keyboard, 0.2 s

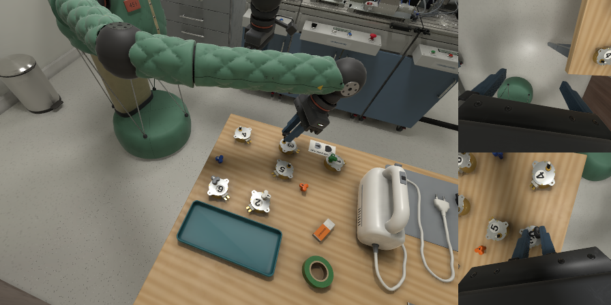R 197 504 441, -39 92 -4, -9 0 100, 21. L 108 436 679, 0 100 0, -50 0 -86, 110. Camera 560, 4 81 59, 100 -5 0

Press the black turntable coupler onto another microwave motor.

R> a2 s3 e1 x21 L> r1 w1
